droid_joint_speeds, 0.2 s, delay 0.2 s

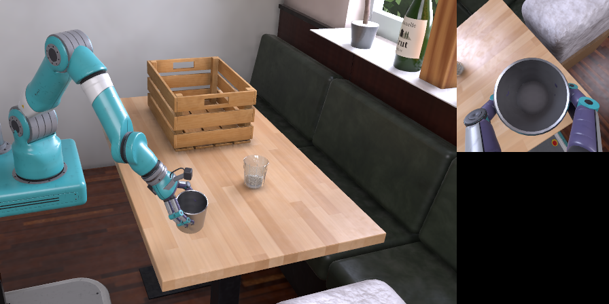R joints 58 31 110 69 30 -7, 399 -353 882, 61 -17 -77, -51 -83 -22, 68, tips 0 -43 122, 10 39 123, -10 40 123. Torso joints 495. Camera 76 -1326 1600, 34 81 -47, 93 -36 6

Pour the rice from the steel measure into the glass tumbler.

[0.11, 0.10, 0.21, 1.13, 0.09, -1.53, 0.50, 0.000, 0.000, 0.000, 0.000, 0.000, 0.000, 0.000, 0.000, 0.000, 0.000]
